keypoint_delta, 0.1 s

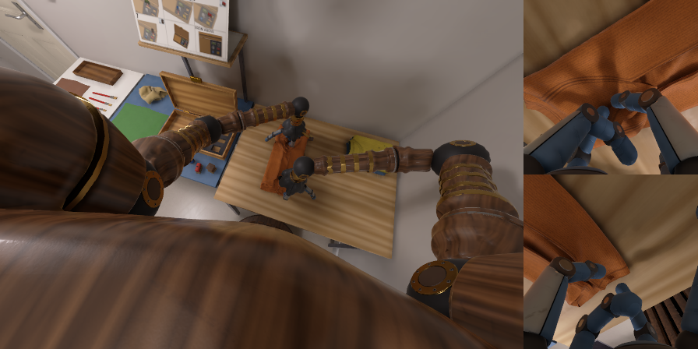R 131 879 257, -9 100 -1, -32 -4 -95, 29, tips 0 -24 176, 140 0 161, 0 25 179, 26 0 113. L 169 895 556, 0 100 0, -2 0 -100, 11, tips 0 14 176, -26 0 114, 0 -17 179, -141 0 161. Base. Head 18 69. Camera 932, 0 93 36, 100 0 0

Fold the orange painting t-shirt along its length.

R500500500501500504498500496t500500500i500500500m500500500r500500501 L485501499499500500499500500t500501501i500500500m500500500r500500500 B500500500 E500500
